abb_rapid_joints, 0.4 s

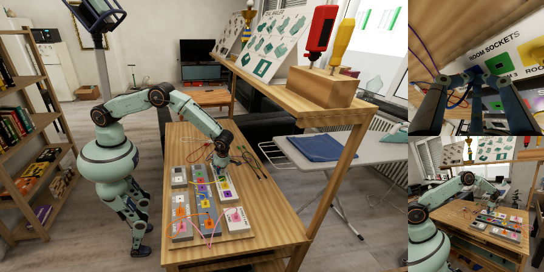R joints 28 58 65 22 60 114, 578 -227 887, 6 29 -96, -89 -42 -18, 2, tips 0 -11 144, 2 2 140, -9 8 144. Torso joints 315. Base. Camera 353 -1025 1580, 14 85 -50, 99 -16 0
MoveAbsJ [27.6,58.0,65.1,21.6,59.7,113.8], vmax, fine, tool0;
g_MoveTo 2.0;
Set_thumb [0.0,-11.5,143.9];
Set_index [2.2,2.4,140.4];
Set_middle [-9.3,8.0,144.0];
Set_torso [315.4];
Set_base [0.0,0.0,0.0];

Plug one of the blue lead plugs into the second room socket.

MoveAbsJ [27.4,59.3,64.4,21.6,59.1,113.8], vmax, fine, tool0;
g_MoveTo 18.6;
Set_thumb [0.0,11.3,129.1];
Set_index [-16.8,-9.6,123.4];
Set_middle [17.7,-12.0,121.0];
Set_base [0.0,0.2,0.0];
